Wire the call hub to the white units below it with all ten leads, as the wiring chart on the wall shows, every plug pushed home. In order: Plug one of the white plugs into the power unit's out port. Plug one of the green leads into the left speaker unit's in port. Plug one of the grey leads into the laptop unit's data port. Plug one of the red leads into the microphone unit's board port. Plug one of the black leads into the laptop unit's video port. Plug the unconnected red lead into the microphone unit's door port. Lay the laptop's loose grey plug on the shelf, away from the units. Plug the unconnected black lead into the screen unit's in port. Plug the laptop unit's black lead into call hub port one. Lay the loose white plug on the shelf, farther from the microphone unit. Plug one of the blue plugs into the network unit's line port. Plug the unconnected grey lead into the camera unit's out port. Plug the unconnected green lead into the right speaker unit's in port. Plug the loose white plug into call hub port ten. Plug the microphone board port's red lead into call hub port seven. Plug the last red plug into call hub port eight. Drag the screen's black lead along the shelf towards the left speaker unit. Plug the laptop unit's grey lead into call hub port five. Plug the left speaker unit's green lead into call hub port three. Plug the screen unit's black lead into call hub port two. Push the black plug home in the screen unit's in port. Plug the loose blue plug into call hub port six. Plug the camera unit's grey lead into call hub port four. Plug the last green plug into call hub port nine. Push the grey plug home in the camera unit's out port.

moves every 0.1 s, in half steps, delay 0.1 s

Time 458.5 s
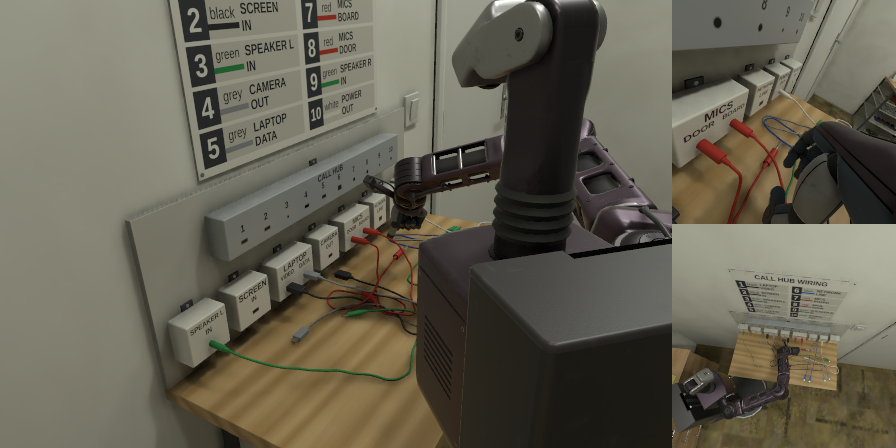C524 R527617499470595513545502589013t514521591i515557592m505537562r491534556l482533550e587558440

B473482543
B466476556
B460472566
B457468573
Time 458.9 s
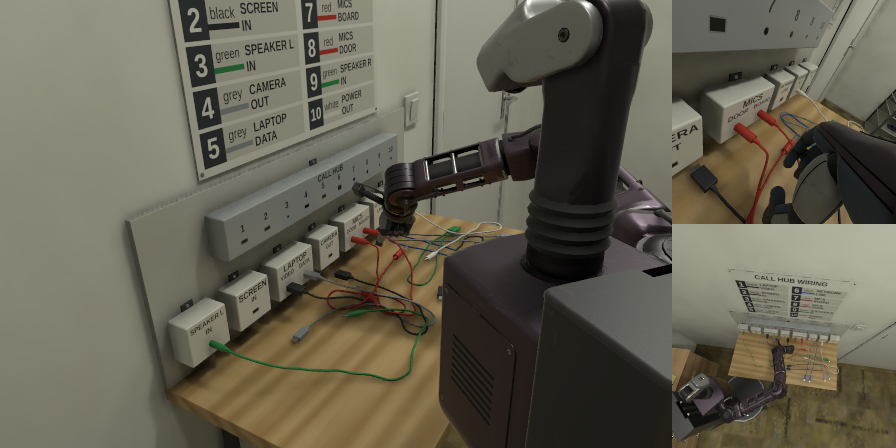C524 R518617488469595510535502594013t514521591i515557592m505537562r491534556l482533550e584558436

B454467577
B454467577
B456468575
B460470569
